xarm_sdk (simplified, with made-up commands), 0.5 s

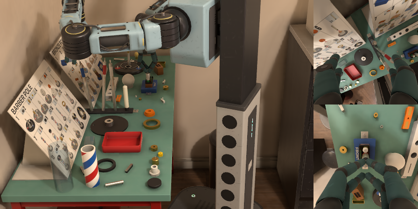R 385 -191 94, 0 0 -100, 91 41 0, 0, tips 19 -7 131, 19 8 132, -19 5 131, -19 -8 131. L 472 161 282, 0 0 -100, -10 -100 0, 112, tips 19 66 131, 19 -66 131, -19 -66 131, -19 66 131. Base. Camera -556 1457 906, 43 -77 -47, -89 -46 -5
right.set_servo_cartesian([385.4, -190.8, 94.3, -179.9, 0.0, 114.5])
right.set_gripper_position(0)
right.move_thumb(18.5, -7.4, 131.2)
right.move_index(18.6, 8.0, 131.6)
right.move_middle(-18.6, 5.3, 130.8)
right.move_ring(-18.6, -8.1, 130.7)
left.set_servo_cartesian([472.4, 161.2, 281.8, -180.0, 0.1, -5.6])
left.set_gripper_position(850)
left.move_thumb(18.6, 66.1, 131.0)
left.move_index(18.6, -66.1, 131.0)
left.move_middle(-18.6, -66.1, 131.0)
left.move_ring(-18.6, 65.9, 130.9)
base.move(0.0, 0.0, 0.0)

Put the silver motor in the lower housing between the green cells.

right.set_servo_cartesian([385.0, -191.3, 91.8, -180.0, 0.0, 114.5])
right.move_thumb(18.5, -4.8, 130.1)
right.move_index(18.6, 3.6, 130.0)
right.move_middle(-18.6, 2.4, 129.5)
right.move_ring(-18.6, -5.3, 130.3)
left.set_servo_cartesian([472.5, 161.3, 281.7, -180.1, 0.1, -5.6])
left.move_index(18.6, -66.2, 131.0)
left.move_ring(-18.6, 65.8, 130.6)
